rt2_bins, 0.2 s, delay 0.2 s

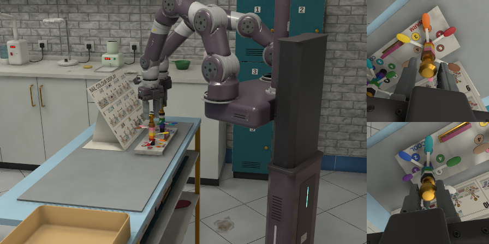R 502 32 159, 1 0 -100, -23 97 0, 27. L 418 179 160, 1 0 -100, 26 96 0, 35. Base. Camera -841 1406 698, 63 -71 -31, -75 -66 -1

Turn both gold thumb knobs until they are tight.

0 128 128 128 127 128 127 199 128 128 128 128 128 126 199 128 128 128
